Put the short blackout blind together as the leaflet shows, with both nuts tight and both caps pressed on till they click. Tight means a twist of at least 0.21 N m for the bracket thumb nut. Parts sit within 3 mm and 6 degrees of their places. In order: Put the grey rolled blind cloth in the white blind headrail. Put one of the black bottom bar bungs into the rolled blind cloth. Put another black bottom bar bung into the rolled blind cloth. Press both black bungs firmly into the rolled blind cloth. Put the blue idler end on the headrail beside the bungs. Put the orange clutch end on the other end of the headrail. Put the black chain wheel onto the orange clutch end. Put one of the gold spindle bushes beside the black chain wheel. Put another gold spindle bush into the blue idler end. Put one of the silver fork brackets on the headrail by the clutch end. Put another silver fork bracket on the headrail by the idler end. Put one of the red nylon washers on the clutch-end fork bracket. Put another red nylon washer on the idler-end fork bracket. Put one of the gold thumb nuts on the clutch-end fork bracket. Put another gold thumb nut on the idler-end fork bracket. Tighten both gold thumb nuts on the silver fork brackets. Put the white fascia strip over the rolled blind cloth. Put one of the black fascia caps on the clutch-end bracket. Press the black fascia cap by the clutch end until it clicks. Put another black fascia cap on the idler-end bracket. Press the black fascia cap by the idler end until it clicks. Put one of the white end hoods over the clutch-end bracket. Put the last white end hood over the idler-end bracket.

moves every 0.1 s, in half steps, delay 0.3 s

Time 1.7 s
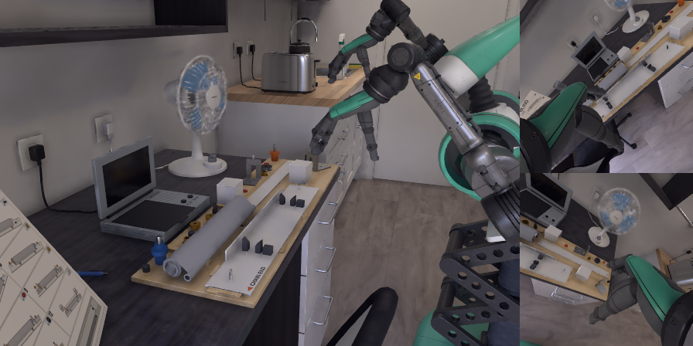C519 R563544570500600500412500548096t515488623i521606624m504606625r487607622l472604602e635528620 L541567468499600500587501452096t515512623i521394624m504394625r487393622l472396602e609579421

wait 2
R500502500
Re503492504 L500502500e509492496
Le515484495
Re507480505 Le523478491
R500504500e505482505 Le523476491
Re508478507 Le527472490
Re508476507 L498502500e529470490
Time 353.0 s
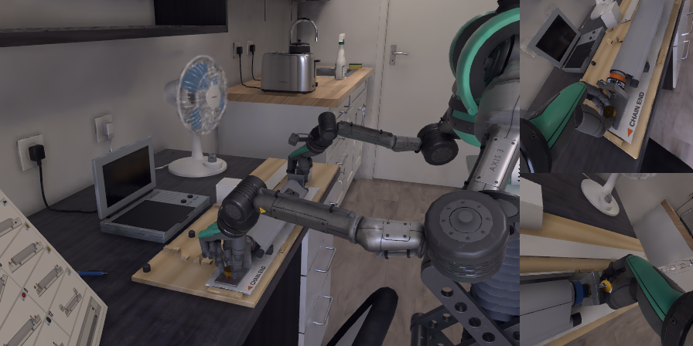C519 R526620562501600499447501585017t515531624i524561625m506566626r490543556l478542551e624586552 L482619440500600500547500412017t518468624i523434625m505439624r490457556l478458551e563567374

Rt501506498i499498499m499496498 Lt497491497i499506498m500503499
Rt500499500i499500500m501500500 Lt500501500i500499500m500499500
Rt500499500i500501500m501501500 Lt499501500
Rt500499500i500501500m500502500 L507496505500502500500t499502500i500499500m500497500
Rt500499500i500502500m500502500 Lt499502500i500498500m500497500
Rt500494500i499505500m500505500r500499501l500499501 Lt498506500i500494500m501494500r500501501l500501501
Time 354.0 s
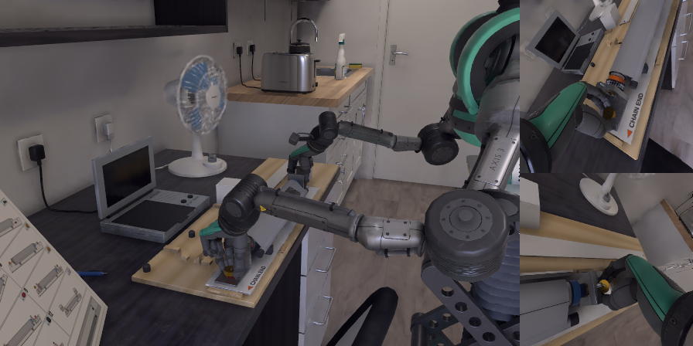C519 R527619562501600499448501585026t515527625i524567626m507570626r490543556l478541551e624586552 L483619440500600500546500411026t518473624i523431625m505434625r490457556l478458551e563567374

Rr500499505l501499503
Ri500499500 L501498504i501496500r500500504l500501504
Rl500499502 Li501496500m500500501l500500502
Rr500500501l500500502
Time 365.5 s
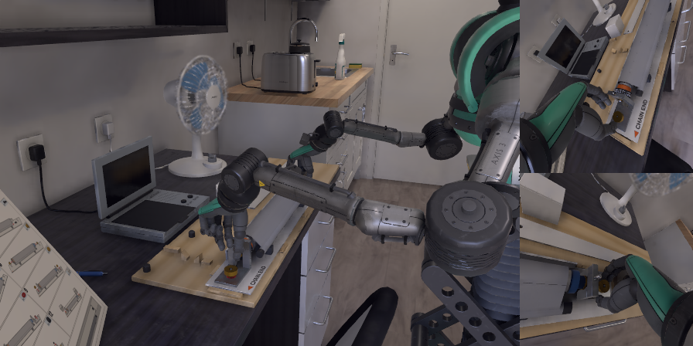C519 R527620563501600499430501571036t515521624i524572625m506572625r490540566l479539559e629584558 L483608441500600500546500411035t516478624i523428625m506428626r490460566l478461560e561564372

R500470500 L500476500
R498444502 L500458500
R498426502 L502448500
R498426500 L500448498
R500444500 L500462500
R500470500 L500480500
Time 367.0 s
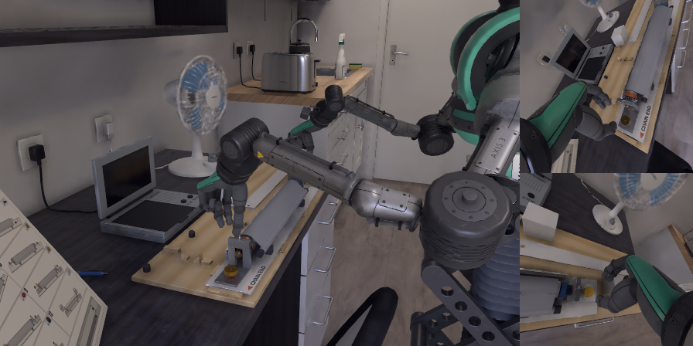C519 R527602564501600500429501571036t515521624i524572625m506572625r490540566l479539559e624582561 L483595441500600501546501411035t516478624i523428625m506428626r490460566l478461560e559560371

B532451500
B529456500
B523466500
B515478500
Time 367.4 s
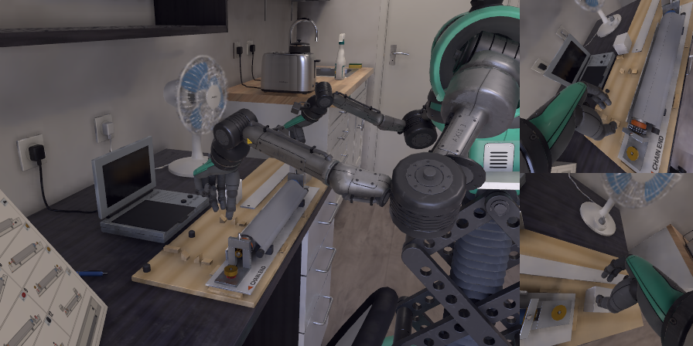C519 R522603586501600499429502571036t515521624i524572625m506572625r490540566l479539559e620582579 L478595463500600500546500411035t516478624i523428625m506428626r490460566l478461560e555560389

hold
hold
hold
R501496496
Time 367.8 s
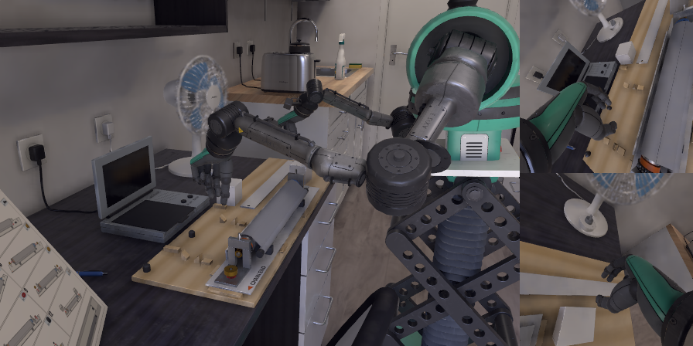C519 R518603601501600499429502571036t515521624i524572625m506572625r490540566l479539559e616582597 L474595479500600500546500411035t516478624i523428625m506428626r490460566l478461560e551560407

hold
hold
hold
hold
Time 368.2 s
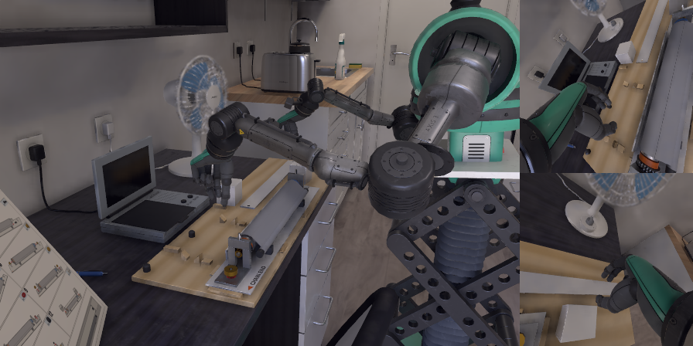C519 R519602599501600499429501571036t515521624i524572625m506572625r490540566l479539559e615582597 L474595477500600501546501411035t516478624i523428625m506428626r490460566l478461560e551560407

hold
Lt499502501i500498501m500501499
Lt499509502i498489502m499512492
Lt499521501i495477501m499522477
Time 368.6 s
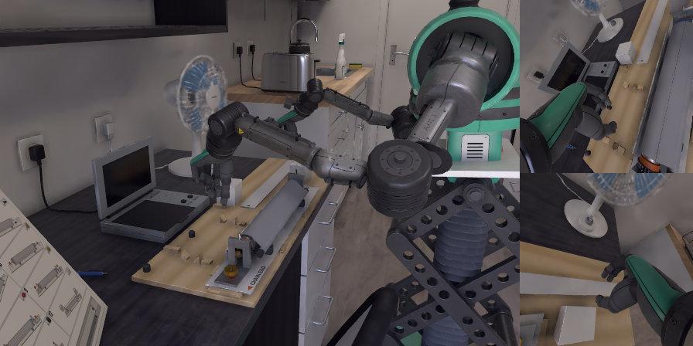C519 R518602600501600499429501571036t515521624i524572625m506572625r490540566l479539559e615582597 L474595478500600500546500411035t516478624i523428625m506428626r490460566l478461560e550560407

Lt500528499i495472498m500526460
Lt501525497i494478496m501515461
Li498488497m500505478
Li497496498m501500489
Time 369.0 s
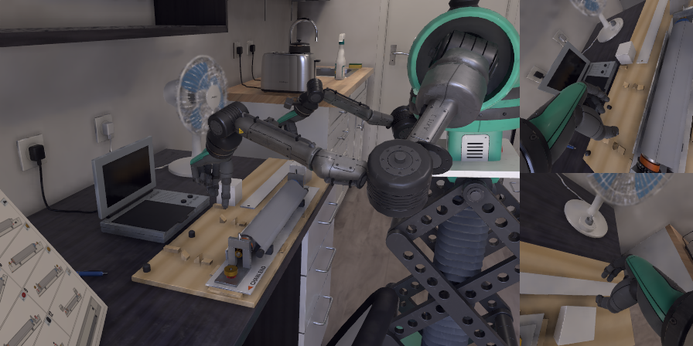C519 R518602600501600499429501571036t515521624i524572625m506572625r490540566l479539559e615582597 L474595478500600500546500411049t514492626i520411627m505446609r490460566l478461560e551560407

Li499499500
hold
hold
Rt500499500i500501501m500499500
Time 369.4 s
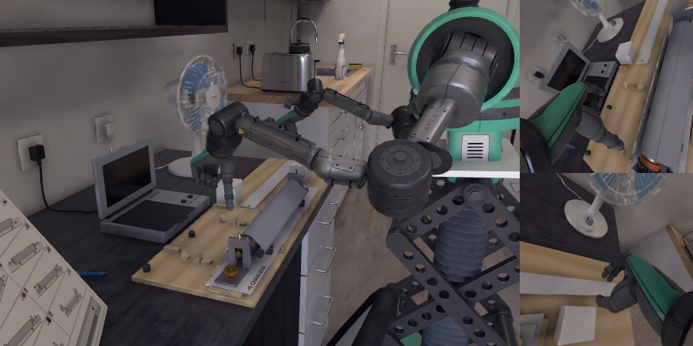C519 R518602600501600499429501571036t515521624i524572625m506572625r490540566l479539559e615582597 L474595478500600500546500411072t515512623i516395624m506456577r490460566l478461560e551560407

Rt500492501i499510502m499491496
Rt500480502i496522502m499479480
Rt500472500i494528499m499473461
Rt500475497i494522496m500482457
Rm500493475
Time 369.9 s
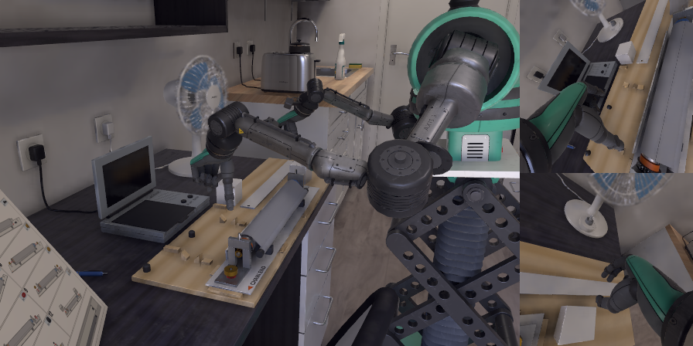C519 R518602600501600499429501571038t515520625i524575626m506570624r490540566l479539559e615582597 L474595478500600500546500411072t516512623i516394624m506456575r490460566l478461560e551560407

Ri497505498m501500489
Rm501500496
hold
hold
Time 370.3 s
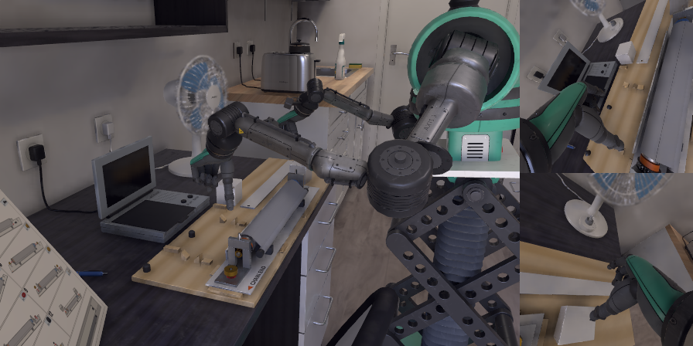C519 R518602600501600499429501571068t515490624i517604624m505543579r490540566l479539559e615582597 L474595478500600500546500411072t516512623i516394624m506456575r490460566l478461560e551560407

Rm500500499
R501502504500498500500t500509501i500489502 L502498508t499490501i499504501
R505510515500494500500t500515501i499484501 L507496525t499485502i499509502
R509522533500488500500t500515499i499484496 L515494550500498500500t500485499i500511501
R515534550500480500500t500512493i500487489 L523494579500492500500t500488493i500513497
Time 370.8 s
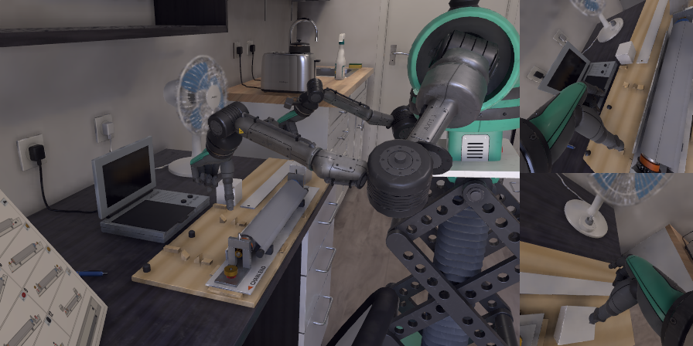C519 R518602600501600499429501571072t515488623i515606623m506543575r490540566l479539559e615582597 L474595478500600500546500411072t516512623i516394624m506456575r490460566l478461560e551560407

R519540561498474500500t501512486i501490487 L529498598498484500500t500488485i500511493
R520544565498472500500t501509486i501496492 L531502608498476500500t500491486i500511486
R518544566500472500500i500497494 L531504610500472500500t501491496i501509496m500500499r500500499
R518542564500474500500t499503499i500496498r500500499 L531508608500470502500t500501501i500503494r500499500
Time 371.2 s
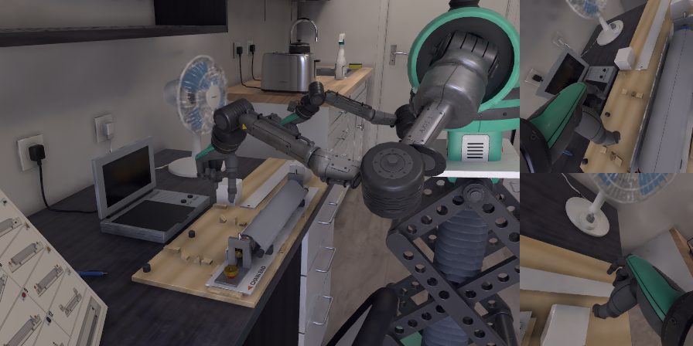C519 R520606606501600499424501565044t515505622i515586620m506544574r490540566l479539559e620581600 L477594487500600500548500412048t515495622i515408625m506456575r490460566l478461560e549562411

R517540560500476502500t499500500i500499499r499500500 L532512606500468502500t499501498i500502495r500499500
R515536554500478502500t500500499i500501499r499500500 L533516608500468500500t500502496i500500493r500500501
R513530544500482500500r500500501 L533520608500468500500
R511520530498488500500r501500500 L530526604500468502500r500501500
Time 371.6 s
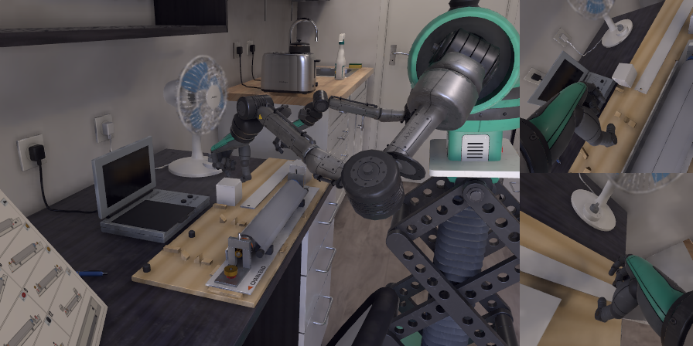C519 R523616619502600499413502549032t516515609i515579610m506544574r490540566l479539559e629577606 L483595509500600500564500423031t516484613i516420616m506456574r490460566l478461560e545569424

R506510519500492500500 L531534600500470502500
L532544593500470500500
R500500502 L529552580498470500500
L523560559498474502500
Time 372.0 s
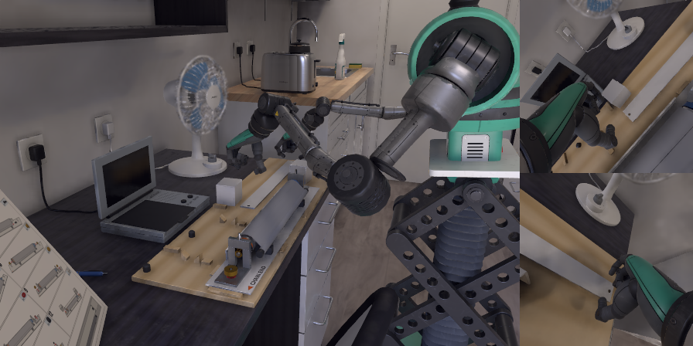C519 R526622629501600499407502537032t516515608i515580609m506544574r490540566l479539559e633574609 L489599531500600500579500439033t515486609i516420609m506456574r490460567l478461560e543576442

L516560536500478502500
L509550512500484502500
L504532501
L502514498500496500500
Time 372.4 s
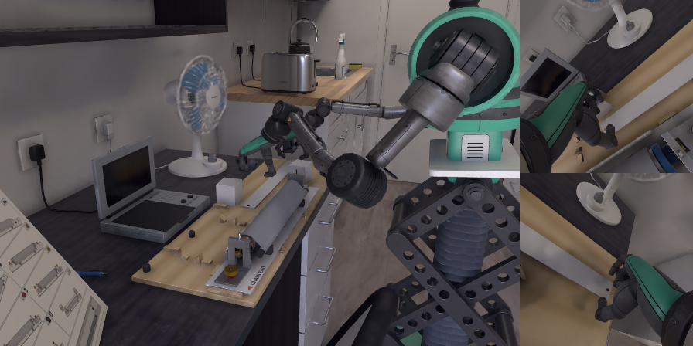C519 R526623630501600499406502535032t516515608i515580609m506544574r490540566l479539559e633573610 L495610548500600500590500457033t516486609i516420609m506456574r490460566l478461560e547580459

hold
hold
hold
hold
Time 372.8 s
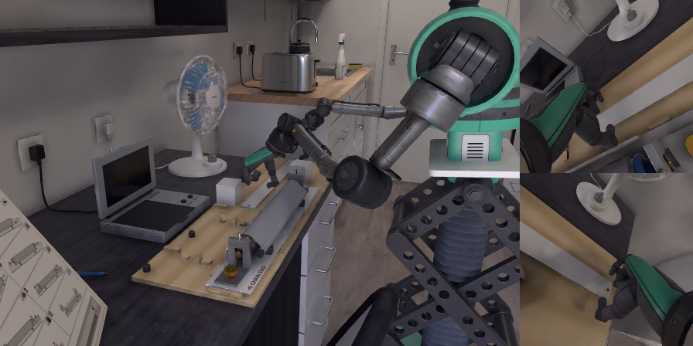C519 R526623630501600499406502535032t516515608i515580609m506544574r490540566l479539559e633573610 L496617550500600500593500464033t516486609i516420609m506456574r490460566l478461560e550582462

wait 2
R500504500498500500500 L498504500
R500510500 L496510499
R500516500 L496520499
R500518500500500502500 L496528499
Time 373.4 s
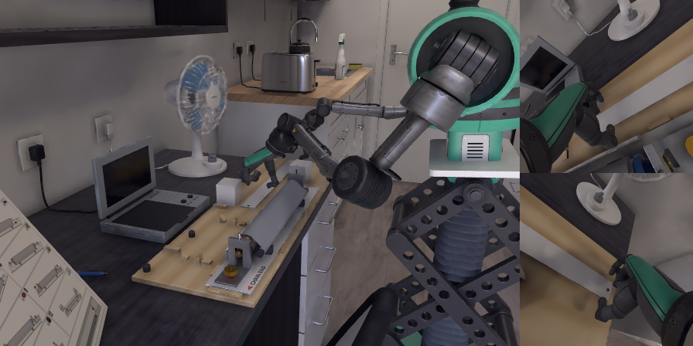C519 R526623630501600499406502535032t516515608i515580609m506544574r490540566l479539559e633573610 L496617550500600500593500464033t516486609i516420609m506456574r490460566l478461560e550582462

R498516500 L498534500
R500514500 L500534500
R500510500 L502526500
R502506500 L502516500
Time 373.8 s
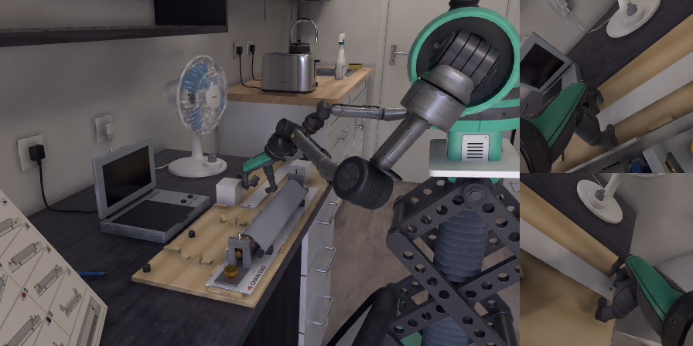C519 R526626630501600498406501535032t516515608i515580609m506544574r490540566l479539559e633574609 L495622550500600500593500464033t516486609i516420609m506456574r490460566l478461560e550582462

hold
L500502500t500501499
R500504500i500499501
Li500500501
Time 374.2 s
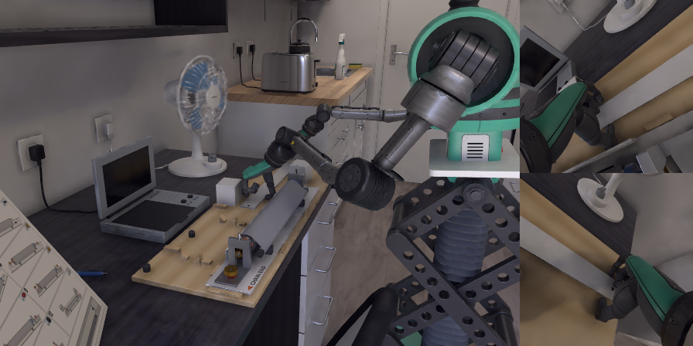C519 R526627630500600498407501535032t516515608i516580609m506544574r490540566l479539559e633574609 L495626550500600500593500464032t516485609i516420609m506456574r490460566l478461560e552583462

Rt500503498i500496499 Lt500498498i500503499
Rt501505498i501495499 L502502500500502500500t501495498i501505499
Lt501495499
Rt501505500i501495500 L500500500t501495500i501505500
Ri500495500 Li500505500
Rt500499500i500499500 Lt500501500i500501500
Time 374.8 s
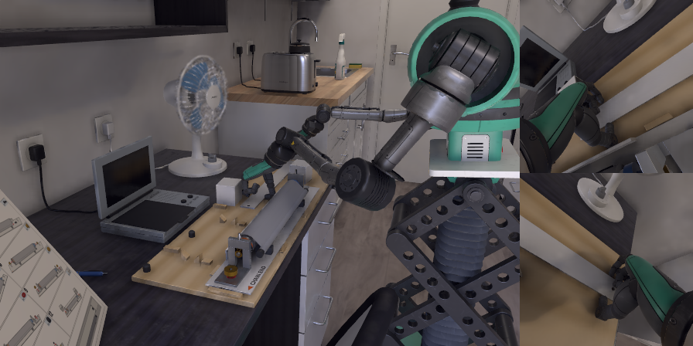C519 R526628630500600498407501535027t516518606i516576608m506544574r490540566l479539559e633574608 L495627550500600500593500463027t516482606i516424607m506456574r490460566l478461560e552583462

Rt500501499i501497499m500500499r500500499l500500499 Lt500498499i500503499m500500499r500499498l501500499
Rt500503499m500500497r500500497l500501498 Lt500497499m500500497r500500497l501500497
R500500500t500504499i500496499 Lt500495499i500504499r500500497
R500494500m500500497r500500497l501501498 L500494500m500500497r500500497l500500497
R500486500m500500497l500500498 L500486500m500500497
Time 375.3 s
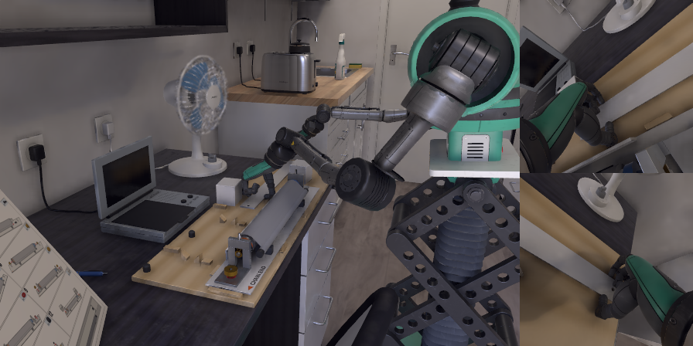C519 R526628630500600498407501535024t517519606i517574607m506544574r490540566l479539559e633574608 L495627550500600500593500463025t516481606i516426607m506456573r490460565l479461559e552583462

R500468498t500504499m500500497r499501498l500500498 L500468498r500499498l500499498
R501448496t500505499i501495499m500500497r499501498l500500498 L501448496i501505499m500500498r500499498
R501428487 L503428487t501494499i501506498m500500498r500499498l500499498
R502416479t500506499i501494498m500501498r500501497l500501498 L503416477
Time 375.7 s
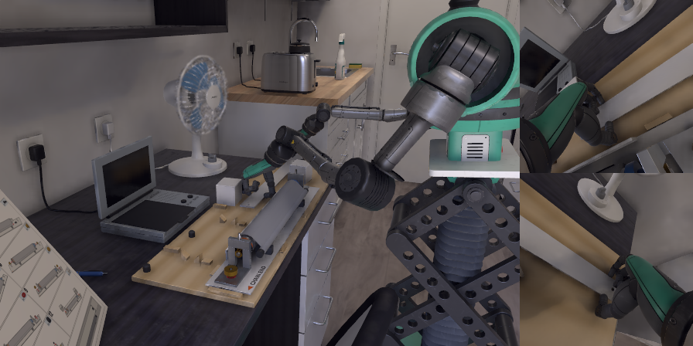C519 R526626630501600498406501535024t517520606i516574607m506544570r491540562l479540556e633574609 L495625550500600500593500463024t516480606i516426608m507456569r490460562l479461556e552583462

R500416463 L502416463t500492498i501508497m500500497r500499498l500499498
R499422449t500508498i501492498m500500497r500501497l501501498 L501424449e484490463
R499434435 L500436433t500491497i501509497m500500497r500499498l500499498e487492450
R498442425i501491498m500500497r500501498l500501498 L498444423e492492442
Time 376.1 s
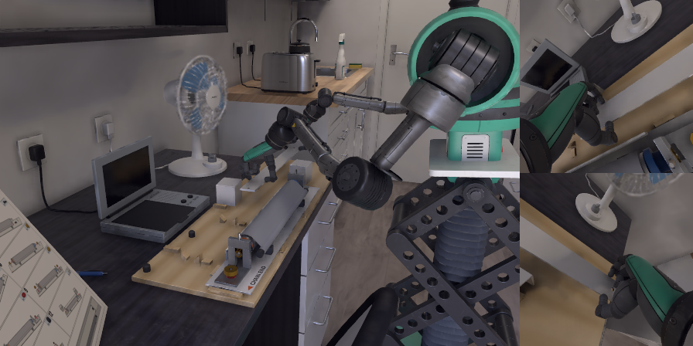C519 R527612627500600499407501536024t516520607i517574608m506544567r490541559l478540554e634571611 L496610547499600500593501463024t517480607i517426608m507456567r490459560l478459554e550582460

R497454419 L498456415m500499498r499499498e499494437
R496462415 L496462411500498500500e504492432
R496472411 L495472407
R495478409 L494480405
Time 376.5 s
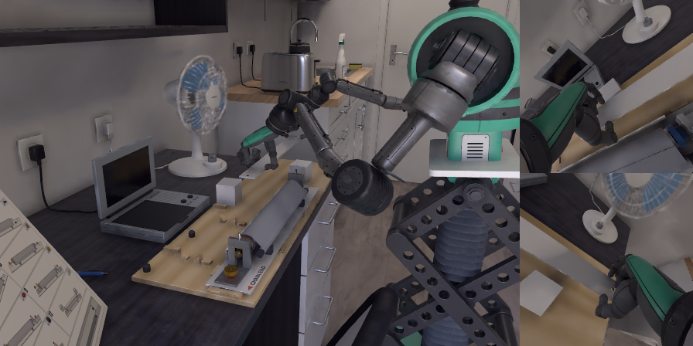C519 R526598613500600499406501535024t516520607i516574608m506544564r490542557l478542552e632571612 L496598533499600501593501463024t516480607i516426608m507456564r490458557l478458552e548580450

R495484407 L494488405
R495490407498500500500 L492490406
R493494408 L492496404
R493500408 L494500403
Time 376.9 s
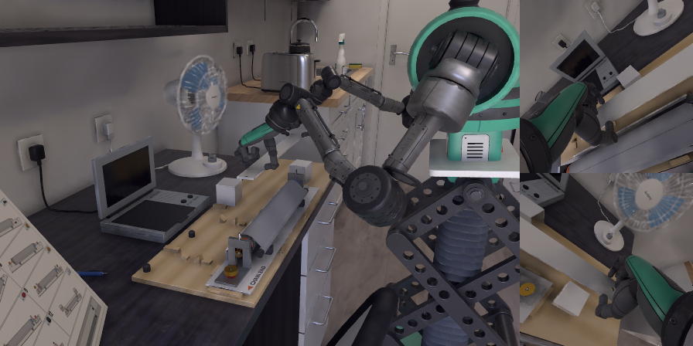C519 R526593595500600499406501535024t517520607i516573608m506544563r490543557l478542551e627574609 L495592514499600501593501464025t517480607i516426608m507455563r489457557l478458551e550579435

R493504408 L494506403
R493510408e460518464 L492510404
R491516408e461516461 L490516404
R492522412 L491522408
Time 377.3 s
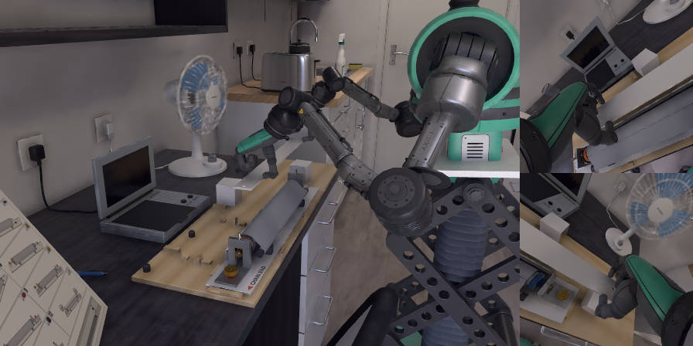C519 R524592575500600498406501535024t517520607i516573608m506544563r490543557l478542551e619579602 L494592494499600501593501464025t517480607i516426608m507455563r489457557l478458551e556574418

R492532422500498498500 L491532418
R493540436 L490540433
R492538461 L491538457
R494532483 L494530479
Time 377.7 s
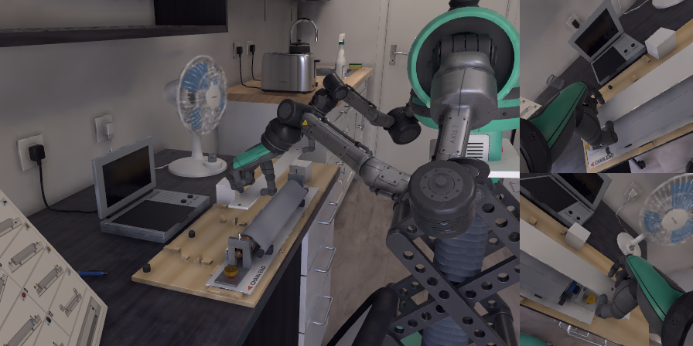C519 R523595556500600498406501535024t517520607i516573608m506544563r490543557l478542551e611582594 L493596476500600500593501464025t517480607i516426608m507455563r489457557l478458551e567567403

R497520496 L499518494498498500500
hold
hold
L500498500
